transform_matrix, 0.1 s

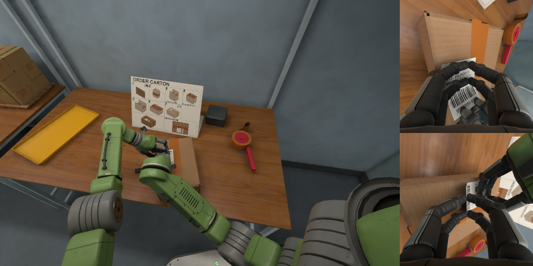R 493 69 149, 56 -1 -83, 83 -2 56, 0, tips 18 -4 146, 18 7 146, -18 7 146, -18 -4 146. L 568 67 128, 0 -61 -79, -1 -79 61, 0, tips 18 10 145, 18 -3 145, -18 -1 144, -18 11 146. Base. Camera 107 -13 802, 63 -12 -77, -18 -98 0
right matrix: 0.018 0.826 0.564 0.493 1.000 -0.017 -0.007 0.069 0.004 0.564 -0.826 0.149; gripper: 0.000; thumb: 0.018 -0.004 0.146; index: 0.018 0.007 0.146; middle: -0.018 0.007 0.146; ring: -0.018 -0.004 0.146
left matrix: 1.000 -0.013 -0.003 0.568 -0.012 -0.791 -0.611 0.067 0.006 0.611 -0.791 0.128; gripper: 0.000; thumb: 0.018 0.010 0.145; index: 0.018 -0.003 0.145; middle: -0.018 -0.001 0.144; ring: -0.018 0.011 0.146
base: 0.000 0.000 0.000

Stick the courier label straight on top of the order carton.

right matrix: 0.018 0.826 0.563 0.493 1.000 -0.017 -0.006 0.069 0.004 0.563 -0.826 0.149; thumb: 0.018 -0.006 0.146; middle: -0.018 0.007 0.145; ring: -0.018 -0.004 0.145
left matrix: 1.000 -0.011 -0.010 0.567 -0.015 -0.788 -0.615 0.066 0.000 0.615 -0.788 0.123; thumb: 0.018 0.007 0.144; index: 0.018 -0.003 0.144; middle: -0.018 -0.002 0.144; ring: -0.018 0.005 0.144
